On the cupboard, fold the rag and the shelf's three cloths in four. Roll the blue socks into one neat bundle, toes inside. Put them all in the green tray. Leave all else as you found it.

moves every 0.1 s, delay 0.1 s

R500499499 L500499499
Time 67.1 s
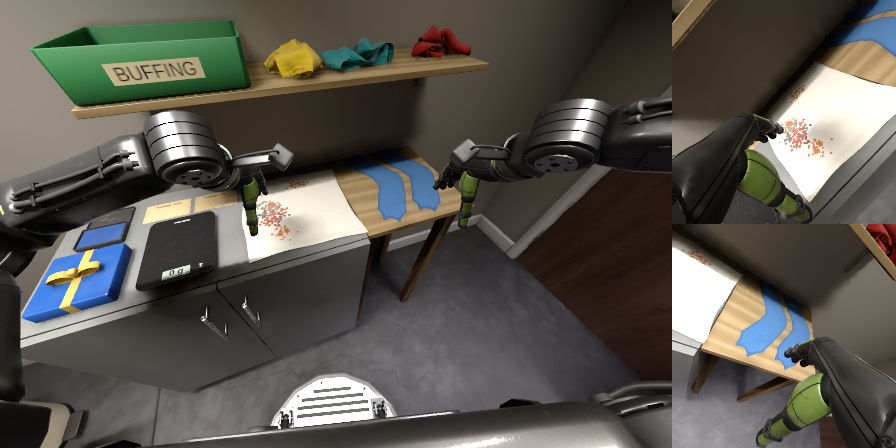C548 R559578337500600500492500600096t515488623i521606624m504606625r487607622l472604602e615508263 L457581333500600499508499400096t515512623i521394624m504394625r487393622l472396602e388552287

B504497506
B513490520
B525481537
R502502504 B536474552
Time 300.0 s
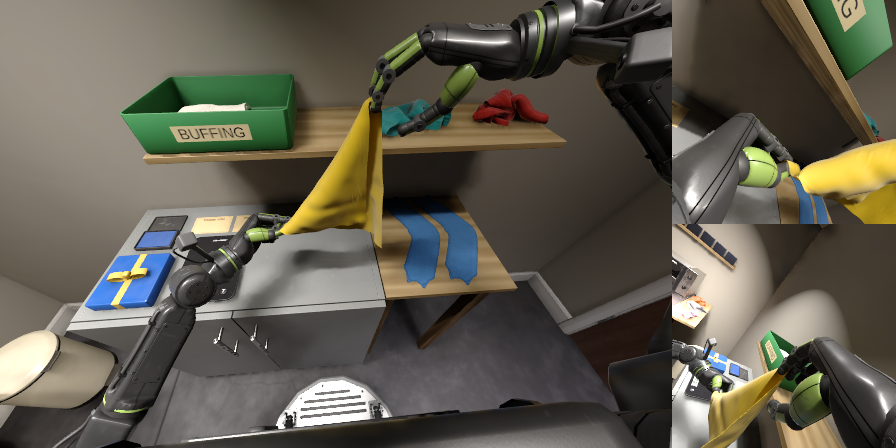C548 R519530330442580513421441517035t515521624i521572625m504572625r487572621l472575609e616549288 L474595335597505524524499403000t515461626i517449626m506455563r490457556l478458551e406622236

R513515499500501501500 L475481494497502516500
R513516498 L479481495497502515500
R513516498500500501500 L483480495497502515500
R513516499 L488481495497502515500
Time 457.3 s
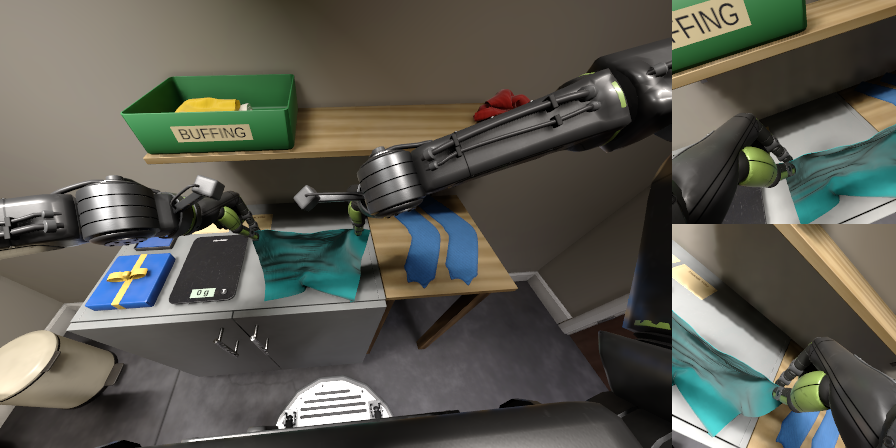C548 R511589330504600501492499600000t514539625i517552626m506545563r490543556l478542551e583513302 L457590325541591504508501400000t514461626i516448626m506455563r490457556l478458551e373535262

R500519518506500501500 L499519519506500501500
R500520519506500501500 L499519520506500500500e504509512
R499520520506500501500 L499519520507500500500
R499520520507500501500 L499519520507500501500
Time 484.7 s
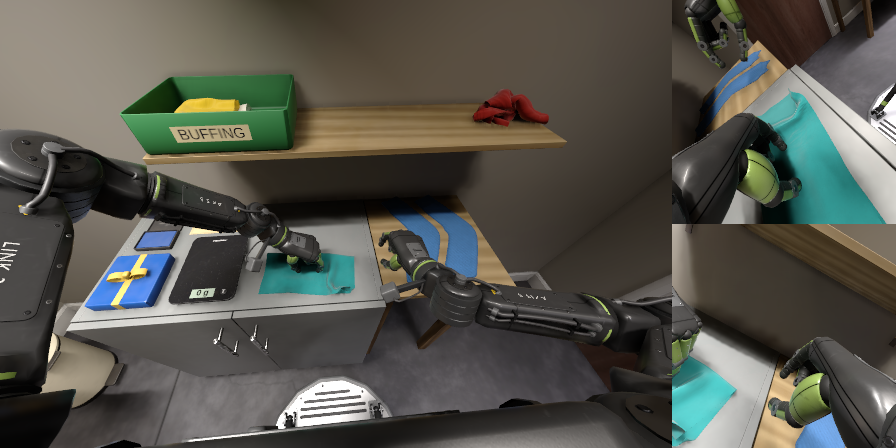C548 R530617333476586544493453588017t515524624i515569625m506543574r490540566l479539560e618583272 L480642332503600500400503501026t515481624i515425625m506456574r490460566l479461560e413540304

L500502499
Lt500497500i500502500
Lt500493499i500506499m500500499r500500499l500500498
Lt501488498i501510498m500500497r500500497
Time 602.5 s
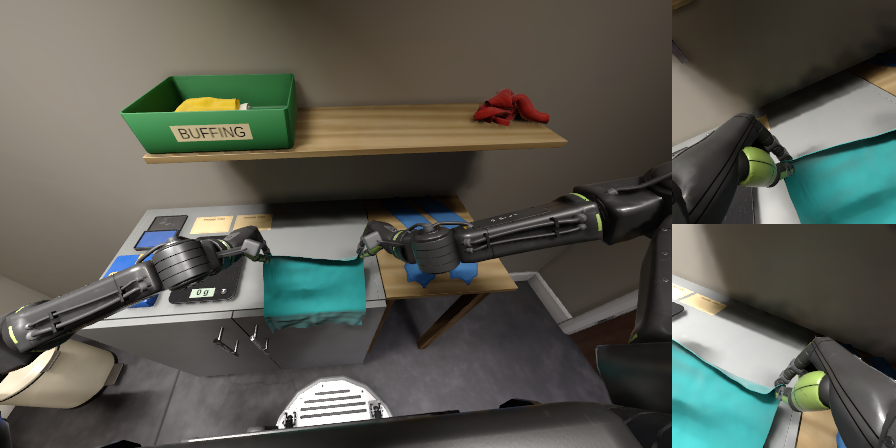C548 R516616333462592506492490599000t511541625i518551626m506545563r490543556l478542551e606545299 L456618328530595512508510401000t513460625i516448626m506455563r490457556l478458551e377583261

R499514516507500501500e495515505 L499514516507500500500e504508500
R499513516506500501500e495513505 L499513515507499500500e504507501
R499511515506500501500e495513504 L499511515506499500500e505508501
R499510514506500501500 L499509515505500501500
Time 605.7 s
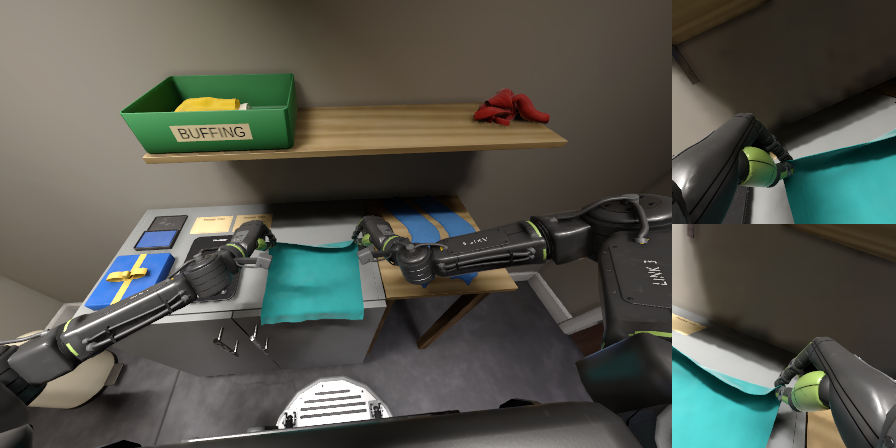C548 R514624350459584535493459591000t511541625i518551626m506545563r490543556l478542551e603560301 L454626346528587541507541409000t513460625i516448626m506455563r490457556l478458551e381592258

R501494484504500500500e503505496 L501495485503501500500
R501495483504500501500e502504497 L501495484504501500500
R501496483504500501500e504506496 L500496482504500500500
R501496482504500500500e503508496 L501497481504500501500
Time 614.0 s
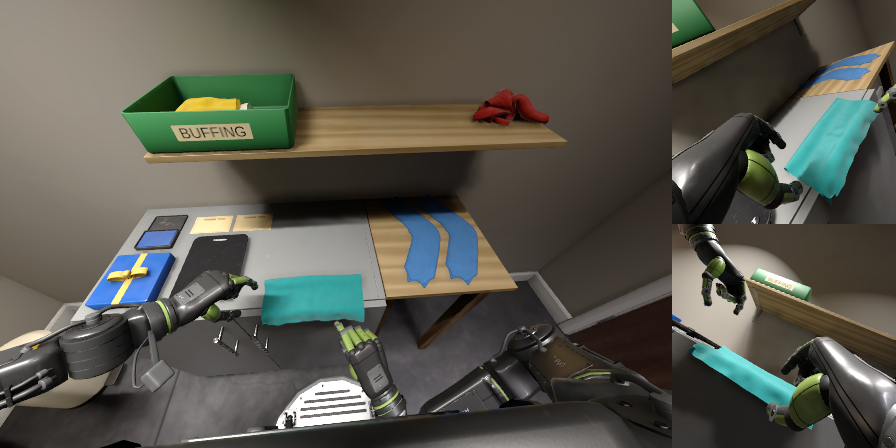C548 R502643292453543577483410540027t515518624i515576625m506544574r490540566l479539560e593613273 L449619302533591524448539424032t515485624i515421625m507456574r490460566l478461560e365556230

R491501501503499501500 L504496506499508504500
R490501502503498501500 L505496507499509504500i500499500
R489503503504498501500 L507496508499511506500
R487503504504499501500 L510495508499513506500t500502500i500498500
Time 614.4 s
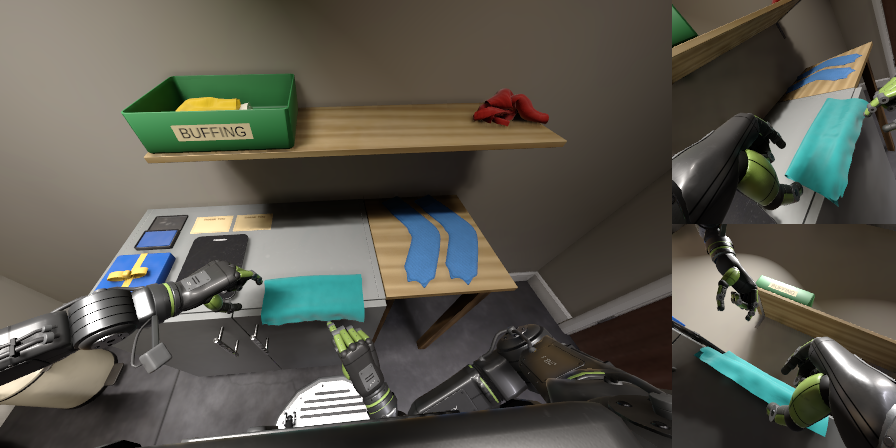C548 R498644293451539578483408535027t515518624i515576625m506544574r490540566l479539560e589615274 L450618304530593519439534429034t515487624i515420625m507456574r490460566l478461560e365560233

R487502504504499501500 L511495508499514506500
R487502504504499501500 L512495508499515507500i500498500
R488501504503499501500 L513495509499515507500
R490501504502499500500 L513496509499514507500t500502500
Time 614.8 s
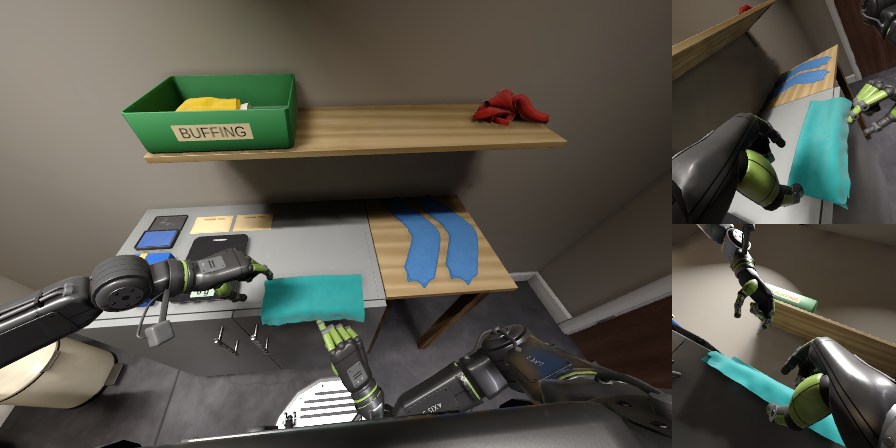C548 R492645295450533580483406529027t515518624i515576625m506544574r490540566l479539560e583617274 L454616308524596512422527443036t514488624i515418625m507456574r490460566l478461560e367568241

R492501505502499500500 L513496508499514507500i500499500
R494500506e492499506 L512496507499514506500i500498500
R496499507 L512496507499513506500
R497500508 L512496506499511506500t500502500i500498500
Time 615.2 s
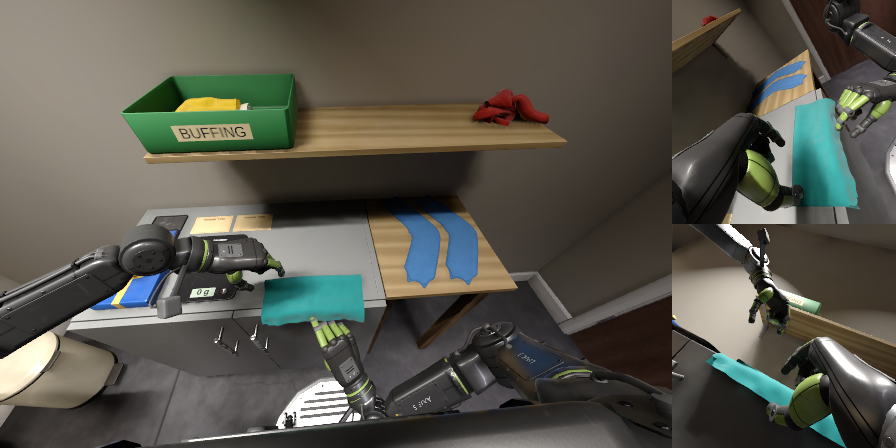C548 R487646297449531580484405526027t515518624i515576625m506544574r490540566l479539560e579618276 L459615312516599505408517464039t514490624i515416625m507456574r490460566l478461560e372576253

R497500508 L511497505499510505500
R497499509 L510497504500509504500
R497499509 L508497504500508504500
R497499507 L506497503500506503500t500502500i500498500
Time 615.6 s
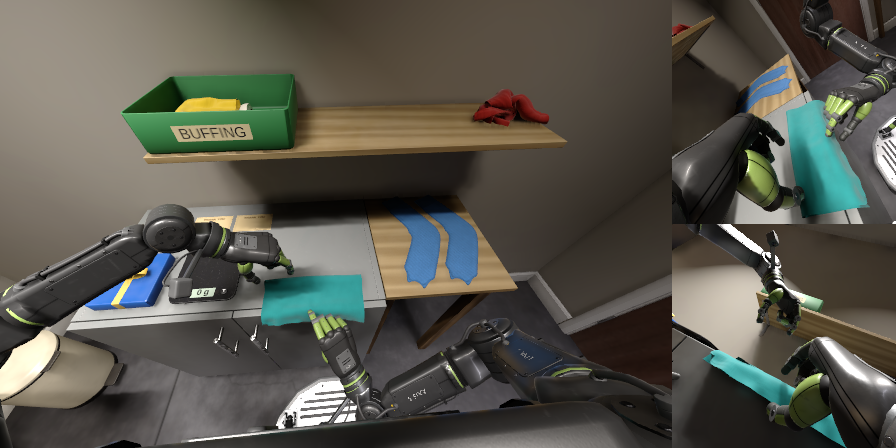C548 R486646301449531580483405526027t515518624i515576625m506544574r490540566l479539560e578618277 L463614314510600502403510478041t515492624i515415625m507456574r490460566l478461560e377579264

R499499505 L505498502500504502500
R500499503
L502499499
hold
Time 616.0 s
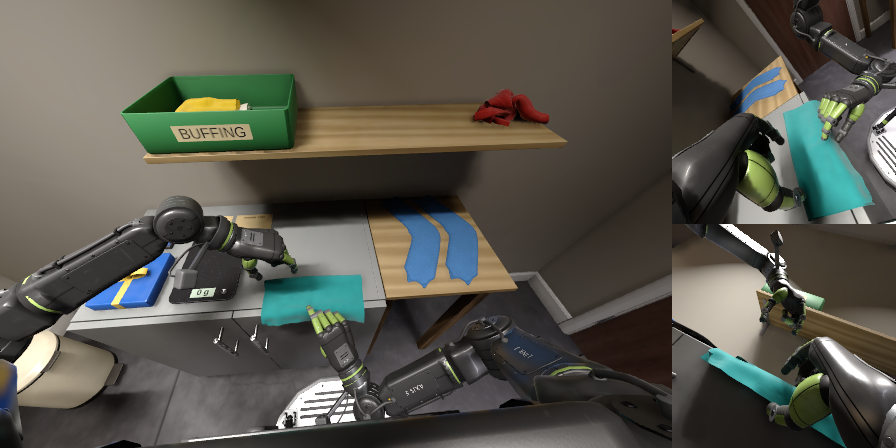C548 R485646304449531580483405526027t515518624i515576625m506544574r490540566l479539560e577617278 L465614315507600502402507483044t515493624i515413625m507456574r490460566l478461560e379580268

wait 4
R501499498 L501499498
hold
hold
L501499499
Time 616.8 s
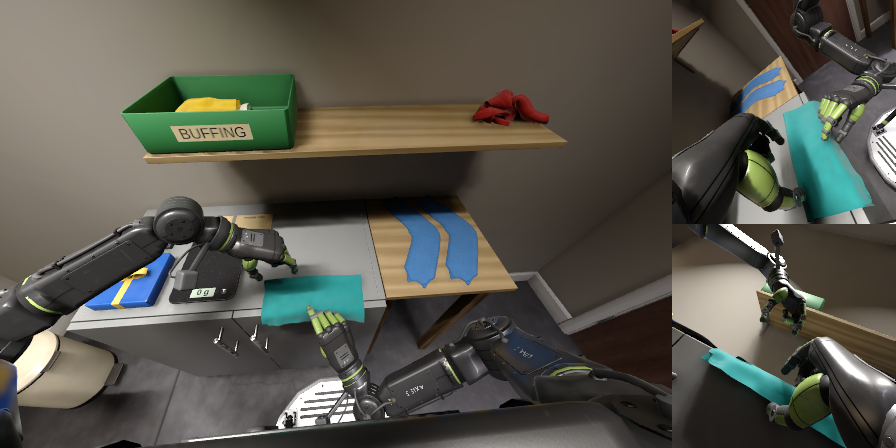C548 R485646303449531580483405526027t515518624i515576625m506544574r490540566l479539560e577617278 L465614314507600502402507483044t515493624i515413625m507456574r490460566l478461560e380580268

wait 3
R500498501
hold
R501499501
R501499501
hold
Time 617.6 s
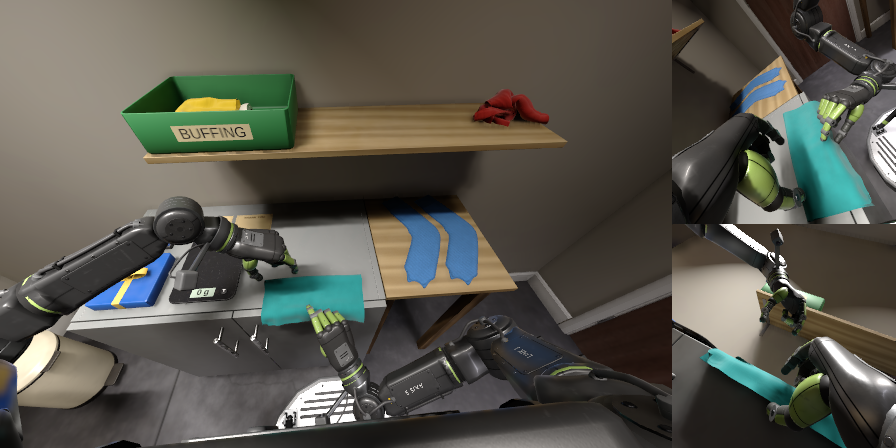C548 R485646304449531580483405526027t515518624i515576625m506544574r490540566l479539560e577617278 L465614314507600502402507483044t515493624i515413625m507456574r490460566l478461560e380580268

R500499501
R500499501
R500499501
R501499501
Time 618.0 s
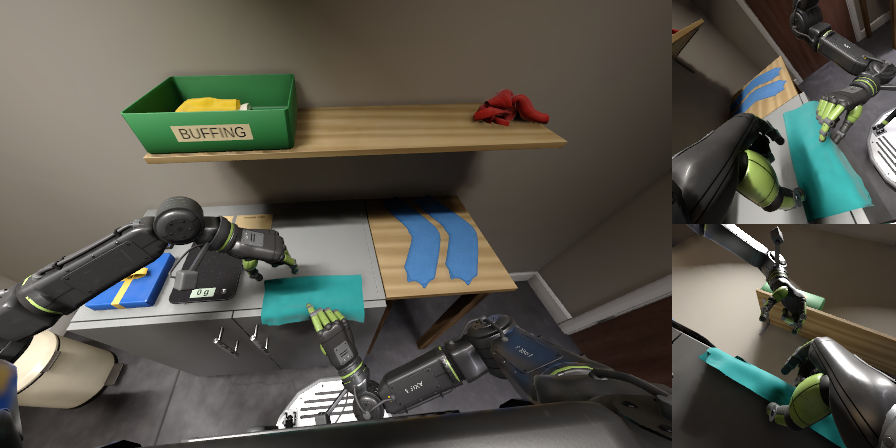C548 R485646305449531580483405526027t515518624i515576625m506544574r490540566l479539560e577617279 L465614314507600502402507483044t515493624i515413625m507456574r490460566l478461560e380580268

R501499501
R501498501i500501500
hold
R501500499
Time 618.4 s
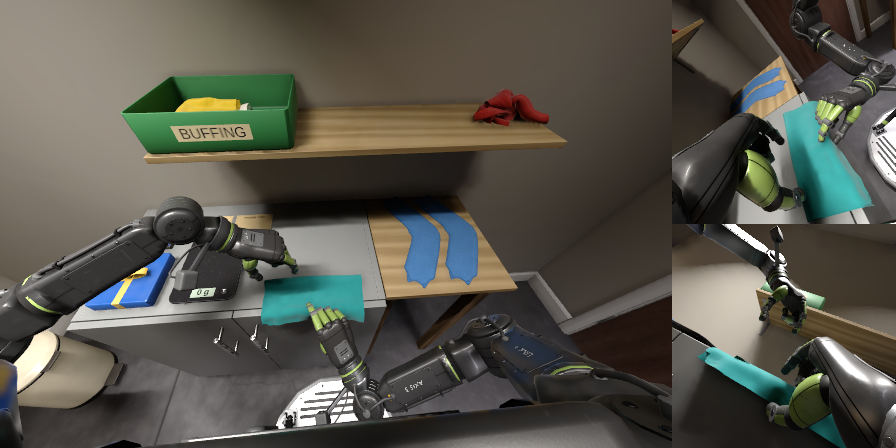C548 R485645305449531580483405526028t515517624i515576625m506544574r490540566l479539560e578617279 L465614314507600502402507483044t515493624i515413625m507456574r490460566l478461560e380580268

hold
hold
R500499499
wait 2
R501499498
R501499496
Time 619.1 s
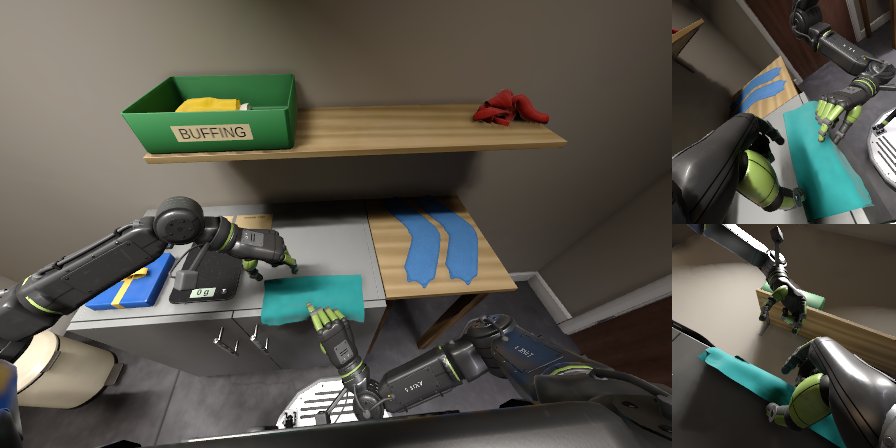C548 R485645305449531580483405526028t515517624i515576625m506544574r490540566l479539560e578617279 L465614314507600502402507483044t515493624i515413625m507456574r490460566l478461560e380580268

R501499494
R501499493t500499500i500501500
R501500493
R501500495t500497500i500503500
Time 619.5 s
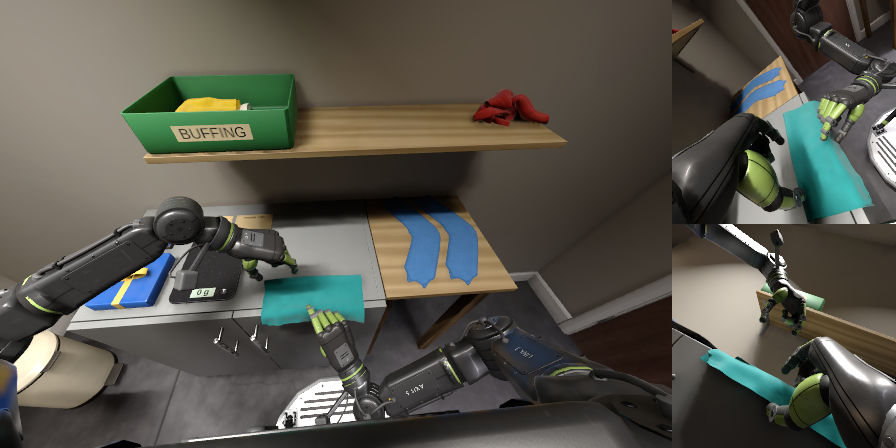C548 R485645303449531580483405526028t515517624i515577625m506544574r490540566l479539560e578617278 L465614314507600502402507483044t515493624i515413625m507456574r490460566l478461560e380580268

R501500497
R500501499t500496500i500503500
R500502499
R500502500t500496500i500504500
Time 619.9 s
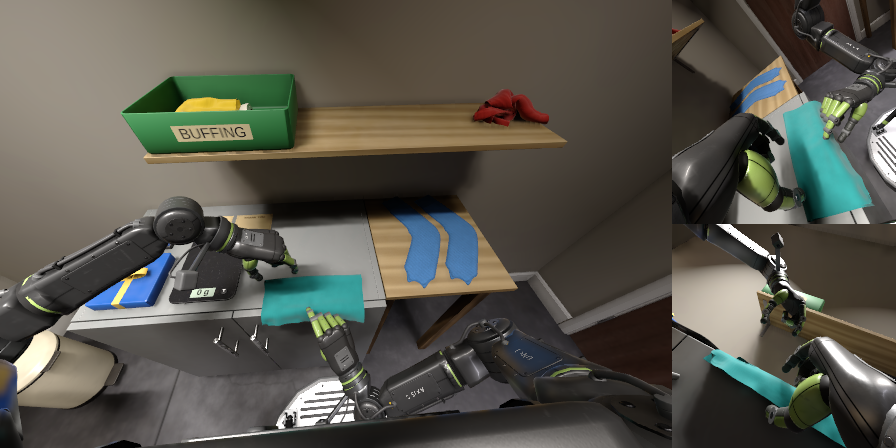C548 R485646302449531580483405526033t515514624i515580625m506544574r490540566l479539560e577618277 L465614315507600502402507483044t515493624i515413625m507456574r490460566l478461560e380580268

R501502500
R501502500
R501501501
R500500502
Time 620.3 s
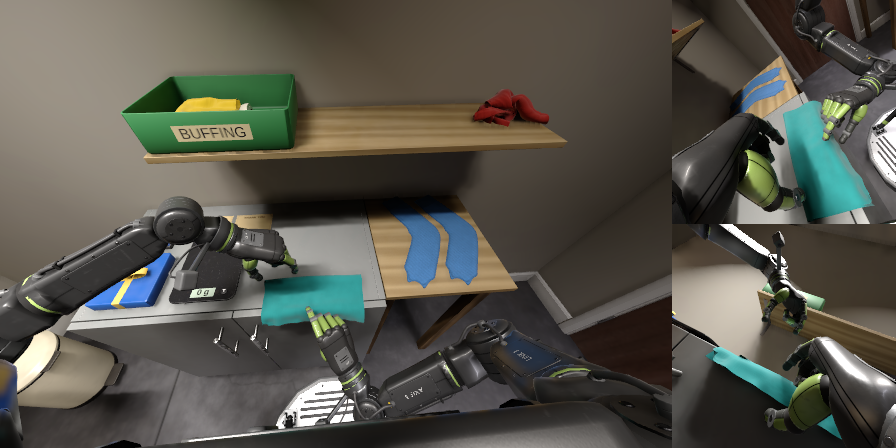C548 R485647302449531580483405526038t515510624i515583625m506544574r490540566l479539560e577618277 L465614314507600502402507483044t515493624i515413625m507456574r490460566l478461560e380580268

R500499504
R500499505
R501500504
R501500502
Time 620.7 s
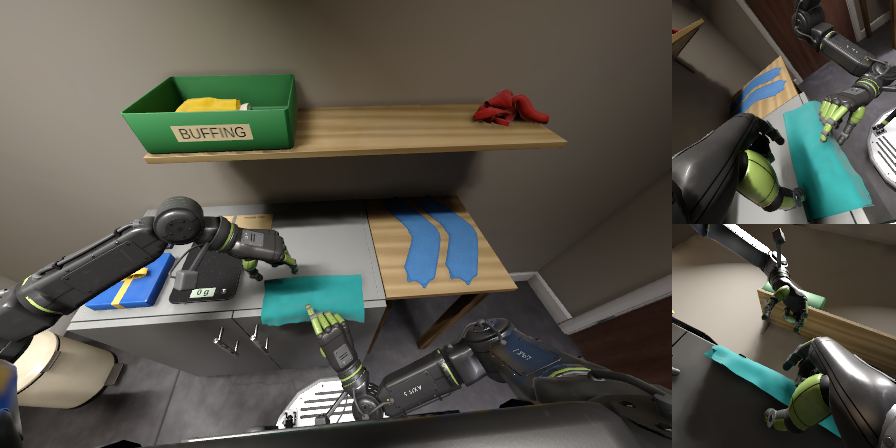C548 R485648304449531580484405526038t515510624i515584625m506544574r490540566l479539560e577618278 L465614315507600502402507483044t515493624i515413625m507456574r490460566l478461560e380580268

R500499501
hold
hold
R501499499
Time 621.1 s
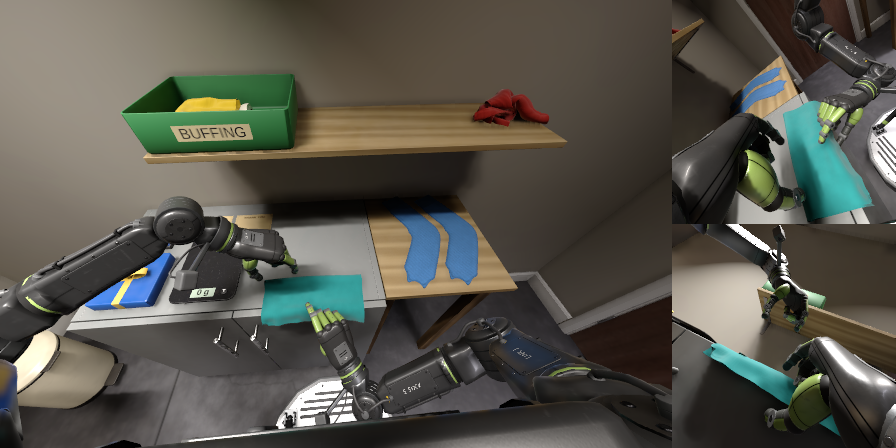C548 R485648305449531580483405526038t515510624i515584625m506544574r490540566l479539560e577618278 L465614314507600502402507483044t515493624i515413625m507456574r490460566l478461560e380580268

Rt501502500i500498500
Rt501507500i500493500m500499499r500500499l500501499
R501498499t500503500i500496500m500499501r499500500l500501500
R501496499t500504500i500496500m500499500r500500499
R502495500t500501500i500499500m500500501r500500501
R502496500t500503500i500496500m500501500r500500499
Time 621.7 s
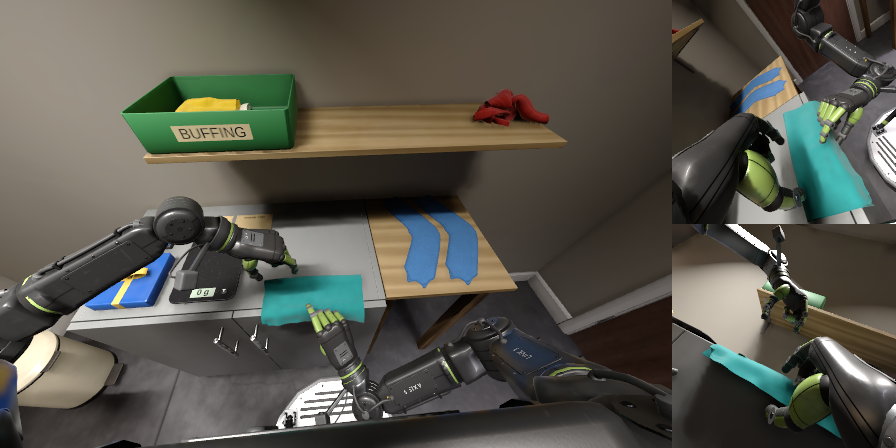C548 R485647305449531580483405526031t515514624i515579625m506543574r490540566l479539559e577618278 L465614314507600502402507483044t515493624i515413625m507456574r490460566l478461560e380580268

R501496500i500498500r500500501l500499500
R501496499t500504500i500496500r500500499
R501497499i500499500r500500501
R501497499t500504500i500496500r500500499
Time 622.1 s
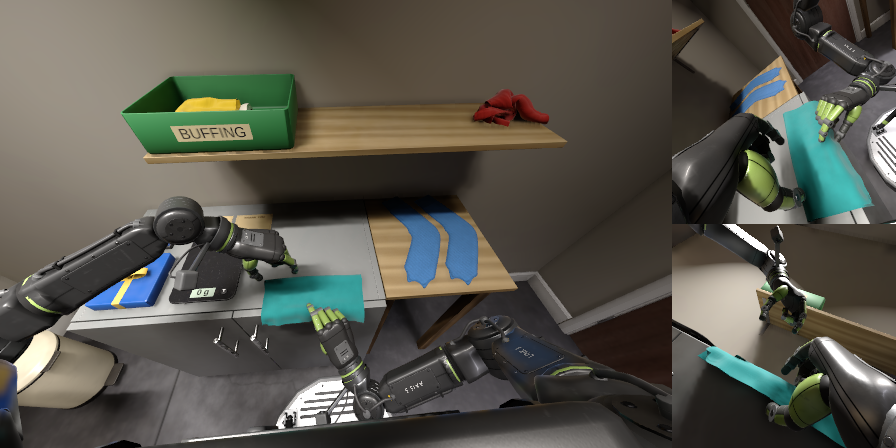C548 R485646305449531580483405526026t515518624i515575625m506544574r490540566l478539560e578617278 L465614314507600502402507483044t515493624i515413625m507456574r490460566l478461560e380580268

R501497499t500502500i500498500r500500501
R501497499t500504500i500496500r500500499
R501497499t500502500i500498500r500500501
R501497499t500504499i500497499r500500499
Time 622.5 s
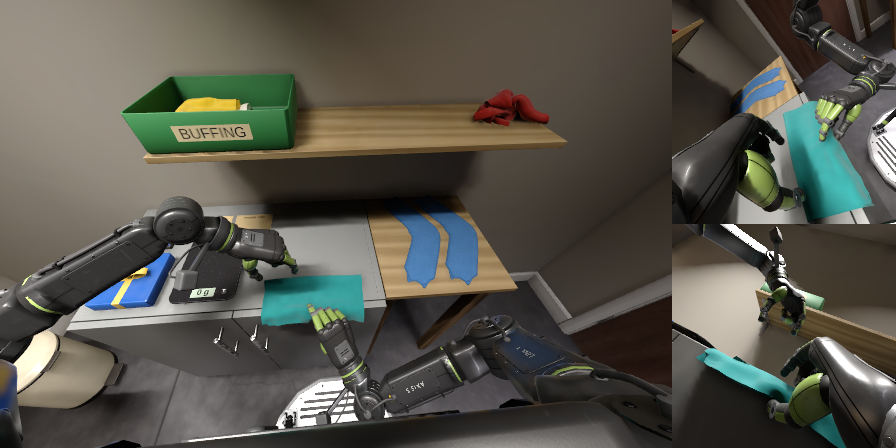C548 R485645305449531580483405526021t516521625i515572625m506544574r490540566l478539560e578617278 L465614314507600502402507483044t515493624i515413625m507456574r490460566l478461560e380580268

R501496498t500508499i501493499m500500497r500500497l501501498
R501496498t500510498i501491498l501501497
R501497497t500506499i500495499m500500497r500500497
R501497497t499497501i498503501m500500503r500500502l500500502
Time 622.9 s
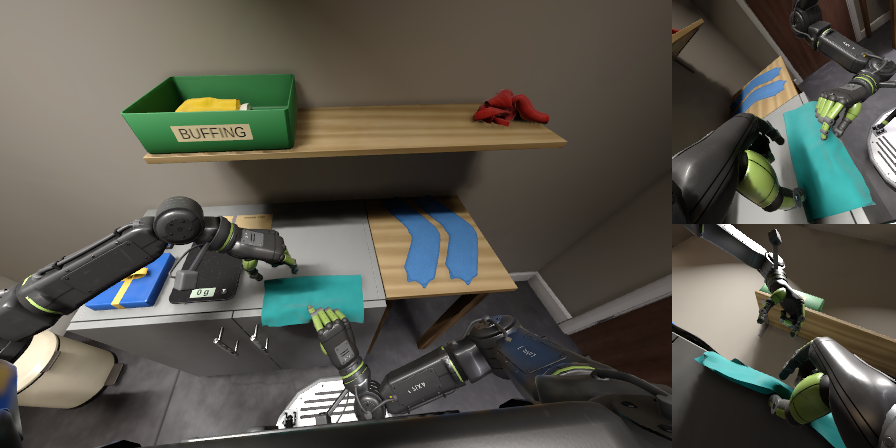C548 R485644305449531580483405526010t516529623i516564624m506544572r490540564l479539558e579617279 L465614314507600502402507483044t515493624i515413625m507456574r490460566l478461560e380580268

R502497497t499498501i499503502m500500503
R502497497t500504499i500497500m500499500r500501500l500500499
R501496497t500507499i501493499m500500497r500500497
R501496496t500500501i500499500m500500501r500500501l500500501
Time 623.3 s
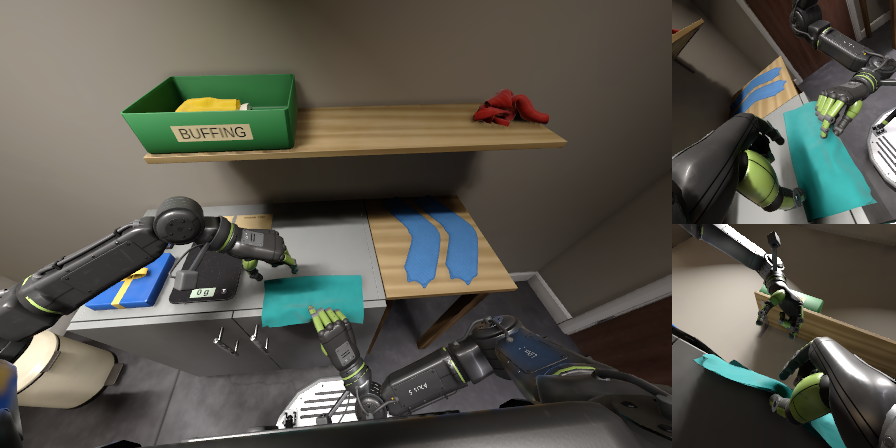C548 R486643304449531580483405526009t515530624i515565625m507544573r490540565l479539559e580617278 L465614315507600502402507483044t515493624i515413625m507456574r490460566l478461560e380580268

R501497497t500502500i500498500m500500501r500500501l500500501
R501497497t500498501i500502501m500500503r500500503l500500502
Rt500504499i500496499m499500500r500501500l501500500
Rt500498501i500501501m500500501r500500501l501500501
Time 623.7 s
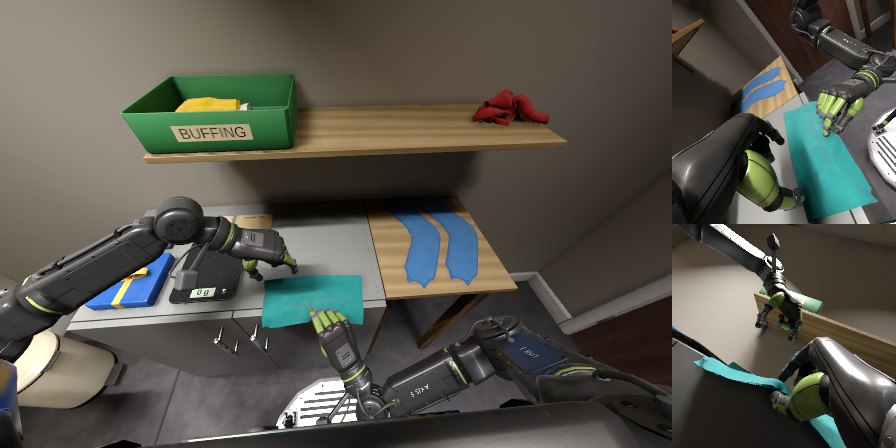C548 R486642303449531580483405526005t515533624i516562625m507543573r490540565l478539559e580617278 L465614315507600502402507483044t515493624i515413625m507456574r490460566l478461560e380580268

Rm500500501
hold
hold
R501498498t500506500i500494500
R501497497
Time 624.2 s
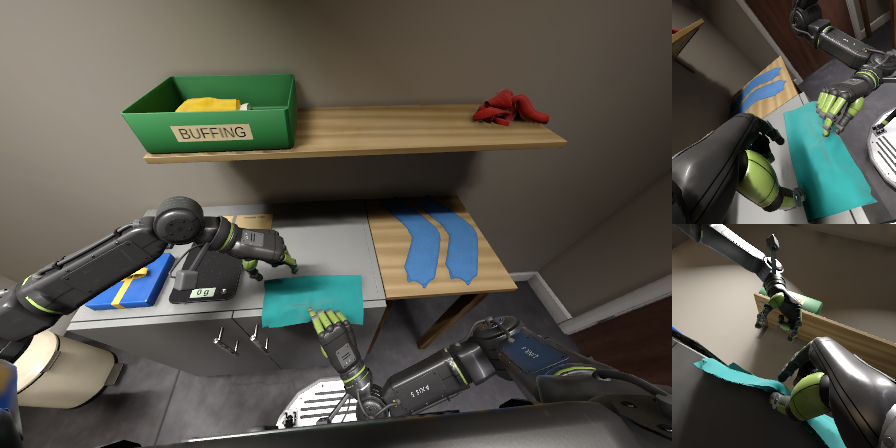C548 R486641302449531580483405526007t515531625i516563626m506543574r490540566l479539560e580617278 L465614314507600502402507483044t515493624i515413625m507456574r490460566l478461560e380580268

R501498497t500506500i501493500
Rt500505500i501493500
Rt500506499i501493499
Rt500506499i501492498
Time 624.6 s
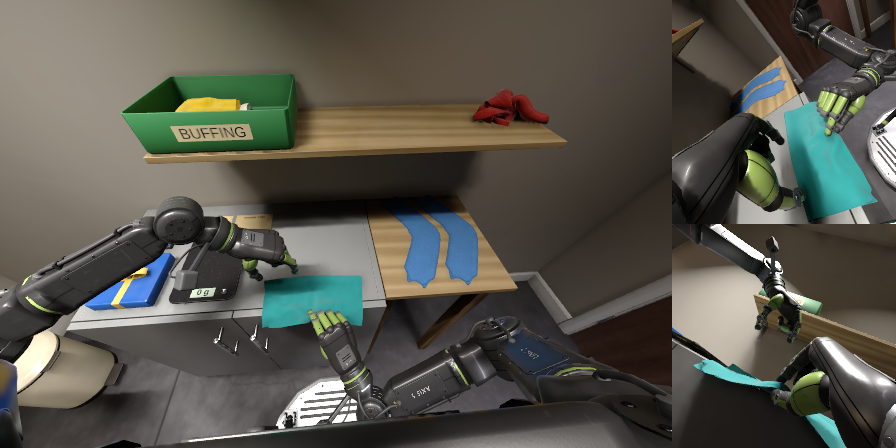C548 R486641302449531580483405526000t515535625i516558627m506543575r490540566l479539560e580617278 L465614314507600502402507483044t515493624i515413625m507456574r490460566l478461560e380580268

Rt500509497i501489497m500500499
Rt501514496i502485496m500500497r500500497l500500498
Rt501517494i503482494
Rm500500497r500500497l500500497
